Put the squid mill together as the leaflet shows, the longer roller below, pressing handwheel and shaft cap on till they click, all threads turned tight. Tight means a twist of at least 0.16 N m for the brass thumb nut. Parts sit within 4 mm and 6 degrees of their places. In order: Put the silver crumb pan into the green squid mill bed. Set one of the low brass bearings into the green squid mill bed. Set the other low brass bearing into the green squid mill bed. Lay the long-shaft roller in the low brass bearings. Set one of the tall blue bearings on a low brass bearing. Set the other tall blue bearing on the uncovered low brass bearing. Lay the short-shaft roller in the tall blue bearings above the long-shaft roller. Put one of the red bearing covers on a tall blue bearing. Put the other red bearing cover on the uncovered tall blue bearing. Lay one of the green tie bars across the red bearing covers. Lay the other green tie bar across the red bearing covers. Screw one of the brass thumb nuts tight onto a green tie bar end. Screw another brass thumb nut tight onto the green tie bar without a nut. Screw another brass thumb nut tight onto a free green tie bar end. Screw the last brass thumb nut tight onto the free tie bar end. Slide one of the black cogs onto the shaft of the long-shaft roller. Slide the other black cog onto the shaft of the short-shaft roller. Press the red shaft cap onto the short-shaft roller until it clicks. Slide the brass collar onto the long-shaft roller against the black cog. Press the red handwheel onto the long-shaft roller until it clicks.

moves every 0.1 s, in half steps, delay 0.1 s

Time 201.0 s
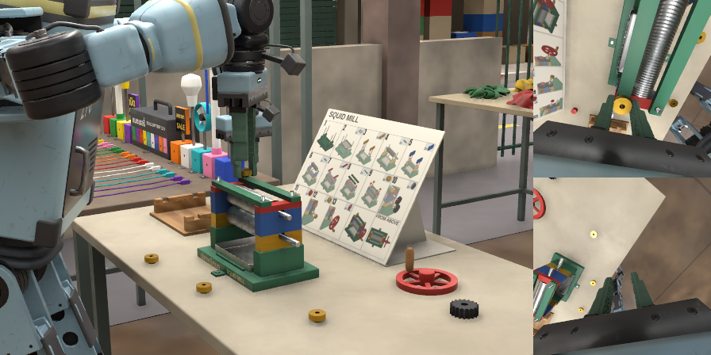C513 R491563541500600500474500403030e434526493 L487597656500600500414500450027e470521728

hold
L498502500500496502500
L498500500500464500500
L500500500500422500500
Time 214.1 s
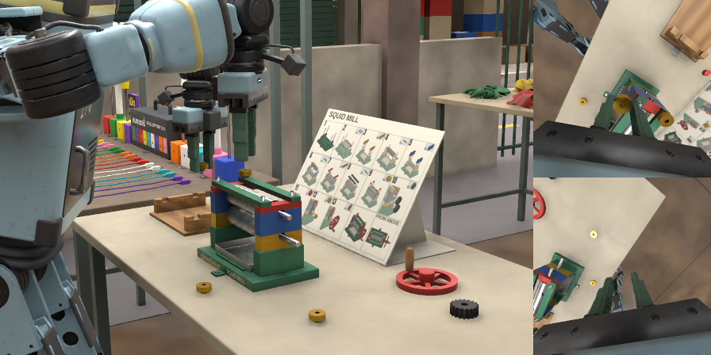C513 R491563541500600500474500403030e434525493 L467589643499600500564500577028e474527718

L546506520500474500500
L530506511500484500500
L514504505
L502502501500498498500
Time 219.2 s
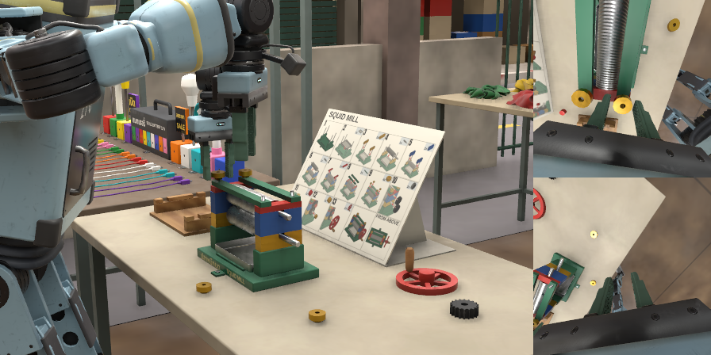C513 R491563541500600500474500403030e434525493 L473596648500600499413500452039e472524724

L500500500500396500500e500502502
L500500500500396500500
L500500500500396500500
L500500500500394500500
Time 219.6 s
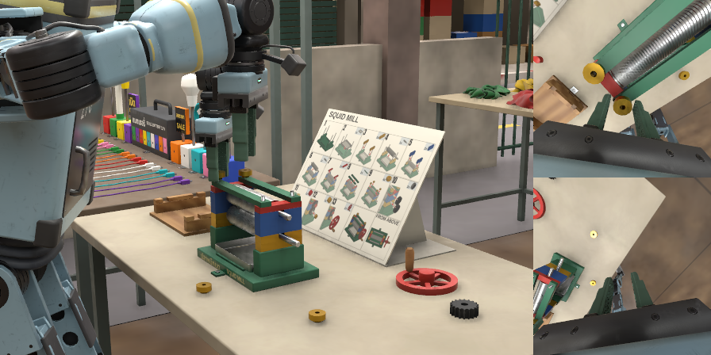C513 R491563541500600500474500403030e434526493 L473596648500600499472499404039e472525724

L500500500500394500500e498502500
L500500500500396500500
L500500500500396500500
L500502500500396500500
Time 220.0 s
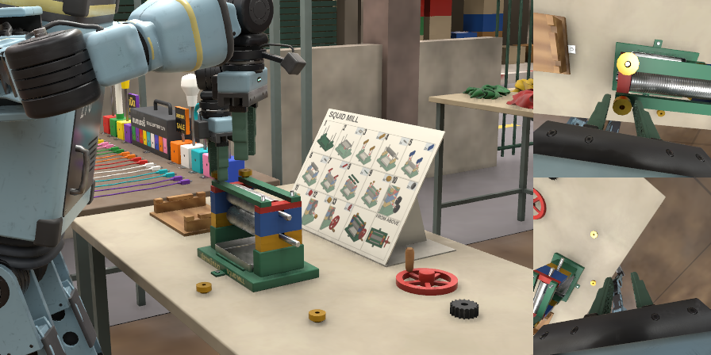C513 R491563541500600500474500403030e434525493 L473596648500600499548499412039e472526724

L500500500500396500500e501502498
L500500500500396502500
L500498500500396502500
L500498500502394500500
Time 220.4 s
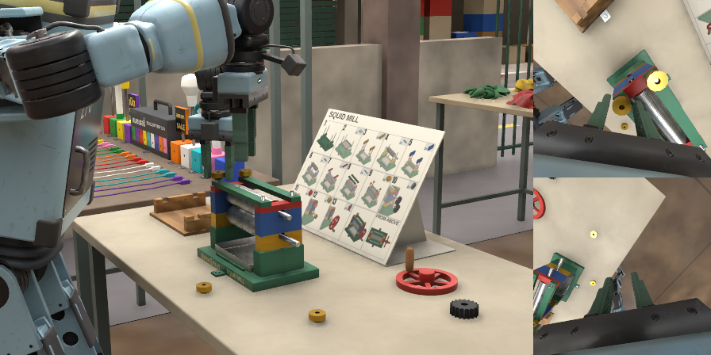C513 R491563541500600500474500403030e434525493 L473596648499600499596500472039e472528725

L500500498502394500500e500502498
L500500498500396500500
L500500500500396500500
L500502500500396500500
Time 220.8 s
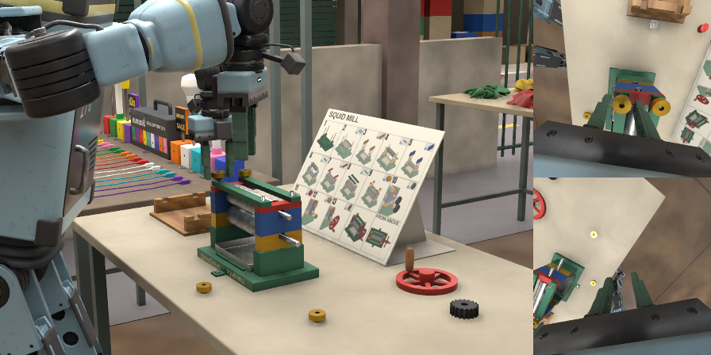C513 R491563541500600500474500403030e434525493 L473596648500600499588500548039e472529724

L500500500500396500500e500504502
L500500500500394500500
L500500500500394500500
L500500500500396500500e500506502
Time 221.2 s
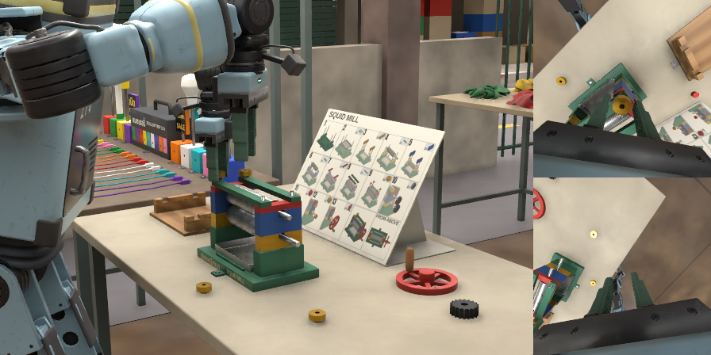C513 R491563541500600500474500403030e434525493 L473596648500600499528501596039e472531725

L500500500500396500500
L500500500500396500500
L500500500500396500500e498506500
L500500498500396500500
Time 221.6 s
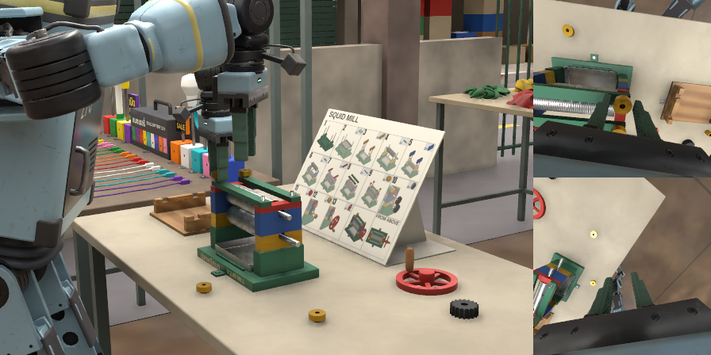C513 R491563541500600500474500403030e434525493 L473596648500600499452501588039e472533725

L500498498500398500500
L500500500500430500500
L500500500500472500500
L500500500
